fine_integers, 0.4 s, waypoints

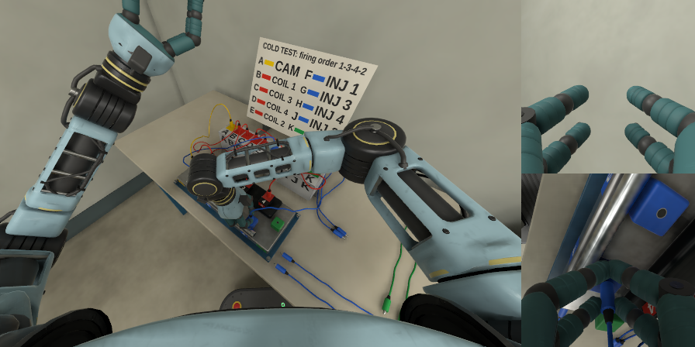R 348 38 908, 3 -29 -96, 98 -19 8, 0, tips 18 -4 129, 19 5 130, -19 11 130, -19 -12 131. L 506 104 1362, 44 -67 60, 16 -60 -78, 30, tips 19 23 131, 19 -24 131, -19 -24 131, -19 23 131. Base. Head -2 52. Camera 129 -1 1396, 61 -2 -79, -4 -100 0
34832,3752,90761,22400,18277,-2376,0,1837,-361,12859,1857,548,12978,-1857,1125,13037,-1857,-1162,13096,50616,10446,136236,-4840,11746,-24990,3005,1852,2265,13088,1857,-2360,13126,-1857,-2353,13148,-1857,2303,13107,0,0,0,-355,9090

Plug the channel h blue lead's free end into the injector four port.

34856,3785,91027,22374,18257,-2389,1200,1836,-1927,13057,1857,1824,13000,-1857,1884,12988,-1857,-1837,13000,50623,10459,136201,-4839,11741,-24994,3058,1852,2319,13086,1857,-2398,13121,-1857,-2306,13101,-1857,2306,13138,-3,-4,-3,-343,9090
